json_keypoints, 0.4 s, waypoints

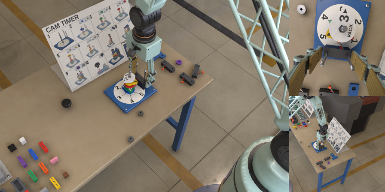R 680 -20 862, 0 0 -100, 100 0 0, 84. Camera 85 585 1860, 41 -43 -80, -68 -73 5
{"arm": {"points": [679.5, -20.0, 981.5, 627.4, -20.0, 861.5, 731.7, -20.1, 861.5]}}

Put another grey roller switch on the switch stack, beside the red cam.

{"arm": {"points": [679.5, -23.2, 1053.3, 627.2, -23.1, 933.3, 731.5, -23.3, 933.2]}}
